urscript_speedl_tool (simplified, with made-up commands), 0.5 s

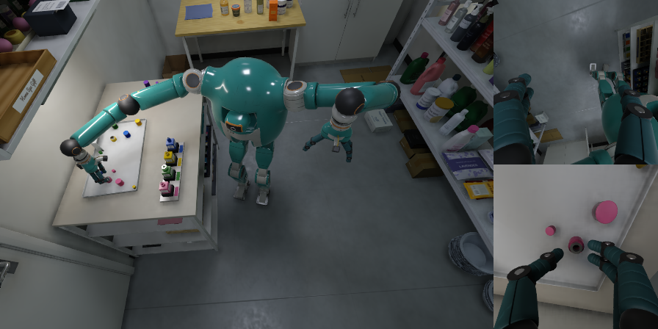R -758 968 549, 0 100 0, 39 0 -92, 36, tips 0 -27 145, 12 26 147, -12 26 147. L 248 680 458, 0 100 0, -96 0 28, 126, tips 0 75 145, 12 -74 147, -12 -74 147. Base. Camera 1874, -4 85 52, 100 5 0

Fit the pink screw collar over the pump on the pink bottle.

right: speedl(in_tool([-0.005, -0.001, 0.056, 0.00, -0.02, 0.00]), a=5)
right: rq_move(189)
right: set_thumb([0.000, 0.002, 0.000])
right: set_index([0.000, -0.001, 0.000])
right: set_middle([0.000, -0.003, 0.000])
left: speedl(in_tool([0.000, 0.000, 0.000, 0.00, 0.00, 0.00]), a=5)
left: rq_move(0)
left: set_thumb([0.000, 0.000, 0.000])
left: set_index([0.000, 0.000, 0.000])
left: set_middle([0.000, 0.000, 0.000])
set_base([0.000, 0.000, 0.000])
